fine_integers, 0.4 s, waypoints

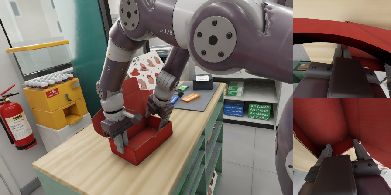R 577 -35 60, 47 -11 -87, 87 -7 48, 72. L 565 159 51, 0 0 -100, 2 -100 0, 9. Base. Camera 117 446 432, 67 -65 -37, -73 -67 -14
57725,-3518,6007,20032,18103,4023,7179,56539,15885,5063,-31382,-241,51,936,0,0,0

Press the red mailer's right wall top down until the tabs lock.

57655,-3908,4626,20322,17609,3724,7168,56463,16075,4656,-31364,-183,157,0,-8,-3,-2
